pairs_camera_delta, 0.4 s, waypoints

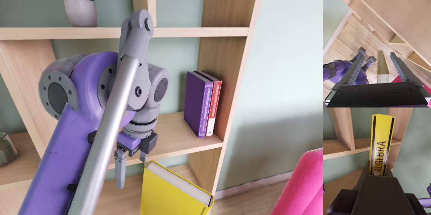R 40 286 405, -85 -35 39, -51 40 -77, 32. L -72 155 393, -18 83 53, 49 -40 78, 80. Head -15 27. Camera 1320, 0 -89 -46

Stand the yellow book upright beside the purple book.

R: position x=+37 y=-83 z=-4 rotation rx=-0.1 ry=+9.7 rz=+5.3 grip=-10 | L: position x=-80 y=+13 z=-25 rotation rx=+0.3 ry=-4.2 rz=-2.0
